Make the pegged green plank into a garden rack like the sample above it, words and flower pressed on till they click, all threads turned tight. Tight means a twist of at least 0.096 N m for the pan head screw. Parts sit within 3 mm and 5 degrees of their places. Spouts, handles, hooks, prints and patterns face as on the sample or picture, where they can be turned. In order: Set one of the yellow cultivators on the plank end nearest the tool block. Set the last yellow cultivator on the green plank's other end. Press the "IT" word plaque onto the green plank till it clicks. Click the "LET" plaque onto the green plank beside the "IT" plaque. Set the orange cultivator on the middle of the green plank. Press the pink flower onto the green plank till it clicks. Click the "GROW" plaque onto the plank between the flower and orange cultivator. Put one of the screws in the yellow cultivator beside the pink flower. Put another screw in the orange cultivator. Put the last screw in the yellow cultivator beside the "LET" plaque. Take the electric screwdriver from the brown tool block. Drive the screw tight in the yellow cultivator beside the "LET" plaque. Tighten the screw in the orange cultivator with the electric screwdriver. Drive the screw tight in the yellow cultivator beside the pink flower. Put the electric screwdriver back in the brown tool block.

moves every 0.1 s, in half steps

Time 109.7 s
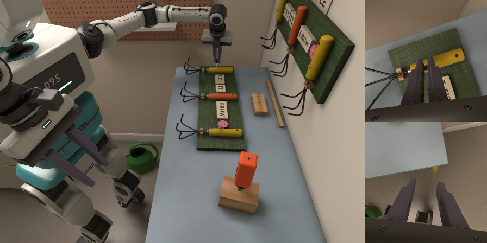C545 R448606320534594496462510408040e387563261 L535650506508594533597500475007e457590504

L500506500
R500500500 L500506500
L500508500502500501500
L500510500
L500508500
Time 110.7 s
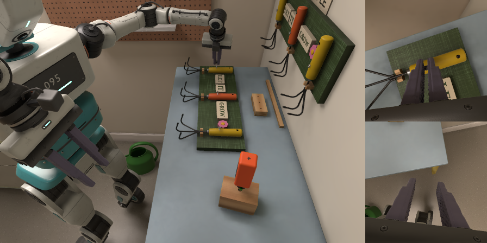C545 R448606319534594496462510408040e387563261 L535653506508594534597501475007e457591504

L500520500
L498524499
L498524499
L500514500
hold
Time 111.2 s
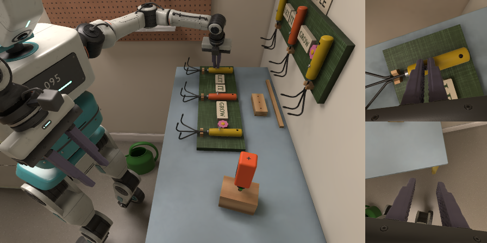C545 R448606320534594496462510408040e387563261 L535658506508594534597500475007e457591504

hold
L500500500501500498513
hold
hold
hold
hold
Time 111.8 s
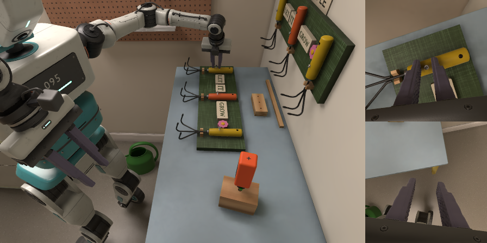C545 R448606319534594496462510408040e387563261 L535658506509594534597500475020e457591504

hold
R501500502500500500460 L500498500
R513498514502502499500 L500482500
R528496526505504497500 L501462498
R546502546507506496500 L502438492498506501500
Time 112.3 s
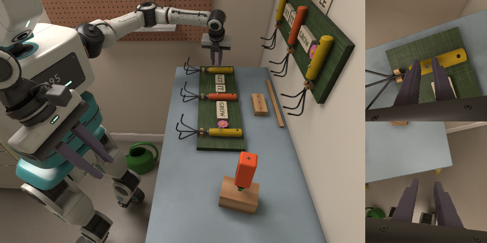C545 R452605324535594497460512409019e390563263 L535652506509594533597500474020e457591504

R560510562510508494500 L503420480496512501540
R568520568512508495500 L503418459495518496540
R570530569514508495500e562502538 L502422438493524494540e500484500
R568538568514510494500e558510537 L503432422493528494540
R566544568512510493500 L503442412494528492525
